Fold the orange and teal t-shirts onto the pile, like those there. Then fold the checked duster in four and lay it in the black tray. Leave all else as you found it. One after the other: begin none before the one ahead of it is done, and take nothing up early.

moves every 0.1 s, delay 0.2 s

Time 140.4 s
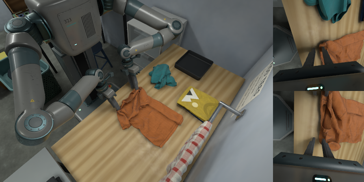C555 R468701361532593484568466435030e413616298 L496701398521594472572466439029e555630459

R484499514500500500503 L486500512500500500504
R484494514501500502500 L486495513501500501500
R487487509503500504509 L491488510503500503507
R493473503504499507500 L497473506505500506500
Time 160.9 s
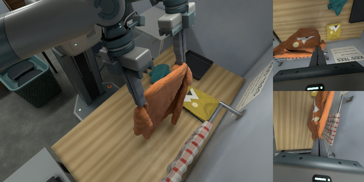C555 R502594306526594477570466438003e404549303 L539594348526594477567500575003e547559439

hold
hold
hold
hold
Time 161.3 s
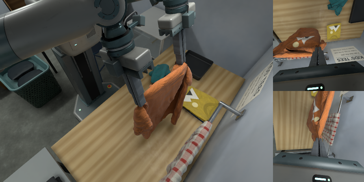C555 R502594306526594477570466438003e404549303 L539594348526594477567500575003e547559439

hold
hold
hold
hold
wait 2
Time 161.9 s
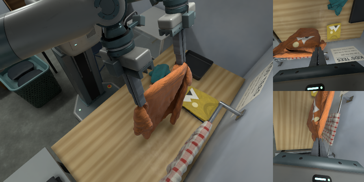C555 R502594306526594477570466438003e404549303 L539594348526594477567500575003e547559439

hold
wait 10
R510499492499500499500 L510499493499500499500
R520500484498500498500 L521500484498500498500
R528502478497500498500 L529502477497500497500
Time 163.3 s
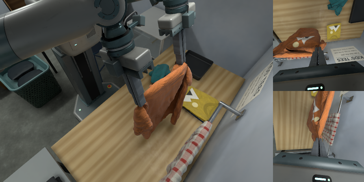C555 R502594306526594477570466438003e404549303 L539594348526594477567500575003e547559439

R530504477497500498500 L530504475497500496500
R528505478497500497500 L528505477497500496500
R525506480496501496500 L526506479497499496500
R522507482496501496500 L522507482496499496500
